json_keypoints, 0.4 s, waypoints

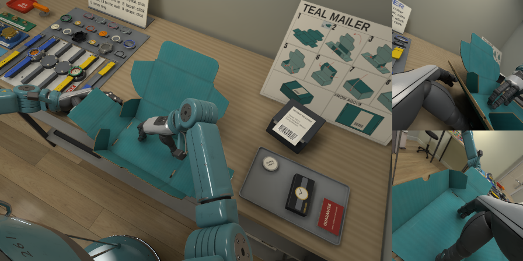R 457 -23 20, -7 2 -100, -2 100 2, 96, tips 17 -8 123, 21 105 125, 5 101 127. L 467 172 30, -9 -95 -31, -100 10 0, 96, tips 15 13 123, 22 -106 124, 4 -106 125. Base. Camera 208 -257 652, 47 21 -86, 47 -88 4
{"right": {"points": [465.5, -25.9, 140.1, 458.3, -81.3, 19.1, 455.4, 34.5, 21.7], "thumb": [16.6, -8.3, 123.0], "index": [21.0, 104.6, 124.6], "middle": [4.8, 100.6, 126.7]}, "left": {"points": [477.6, 285.3, 66.9, 408.8, 177.1, 30.5, 524.3, 166.1, 30.0], "thumb": [15.3, 12.5, 122.8], "index": [22.3, -105.9, 124.1], "middle": [3.9, -106.3, 125.4]}, "base": [0.0, 0.0, 0.000]}

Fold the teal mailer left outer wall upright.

{"right": {"points": [428.9, -13.0, 181.5, 428.7, -77.6, 64.9, 445.5, 37.0, 59.1], "thumb": [15.6, -12.3, 123.2], "index": [21.2, 105.6, 124.3], "middle": [3.9, 105.7, 125.0]}, "left": {"points": [509.0, 285.0, 66.7, 440.8, 176.6, 29.7, 556.4, 166.2, 29.2], "thumb": [15.4, 12.4, 122.9], "index": [21.3, -105.9, 123.7], "middle": [4.5, -107.4, 125.3]}}
